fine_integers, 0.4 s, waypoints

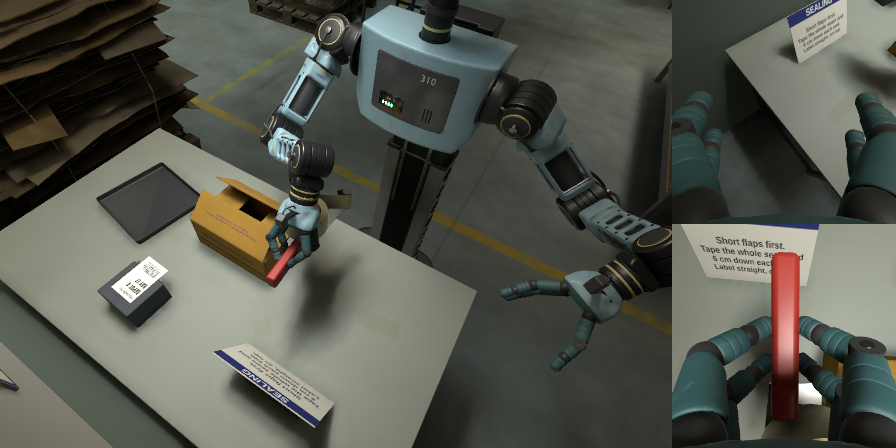R 532 -31 253, 50 8 -86, 15 -99 0, 15, tips 19 -14 130, 19 17 130, -19 16 131, -19 -16 130. L 433 430 334, 62 -44 -65, -57 -82 1, 112, tips 19 66 131, 19 -66 131, -19 -65 131, -19 66 131. Base. Camera 834 269 914, -52 -32 -79, -57 82 4
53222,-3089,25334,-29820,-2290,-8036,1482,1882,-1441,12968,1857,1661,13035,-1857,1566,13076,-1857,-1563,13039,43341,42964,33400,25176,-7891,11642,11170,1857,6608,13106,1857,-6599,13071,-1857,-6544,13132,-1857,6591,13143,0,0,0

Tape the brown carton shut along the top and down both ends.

53100,-3124,25457,-29910,-2312,-7883,56,1874,1166,11565,1857,-2318,10347,-1857,-2489,10171,-1857,2384,10342,43247,42936,33438,25171,-7888,11662,11170,1857,6612,13103,1857,-6594,13071,-1857,-6533,13100,-1857,6571,13154,65,-48,-1526
